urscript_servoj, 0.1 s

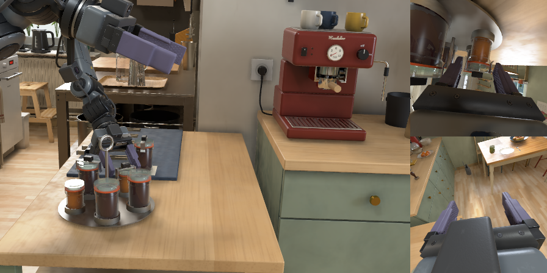R joints -8 22 -6 135 10 -59 16, 526 -291 1227, 93 -9 -36, -10 -100 1, 94. L joints 36 58 -103 93 14 8 48, 382 198 876, 45 -68 -57, 83 56 -1, 63. Torso joints 606. Base. Camera 563 -953 1302, 2 96 -28, 100 -1 4
servoj([-0.1312, 0.3860, -0.0998, 2.3475, 0.1823, -1.0260, 0.2738]) # right
rq_move(0) # right
servoj([0.6316, 1.0170, -1.7922, 1.6313, 0.2470, 0.1363, 0.8374]) # left
rq_move(84) # left
set_torso([0.606])
set_base([0.000, 0.000, 0.0000])

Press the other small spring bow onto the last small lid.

servoj([-0.1297, 0.3857, -0.1007, 2.3477, 0.1833, -1.0274, 0.2731]) # right
servoj([0.6594, 1.0302, -1.8190, 1.6551, 0.2518, 0.1257, 0.8458]) # left
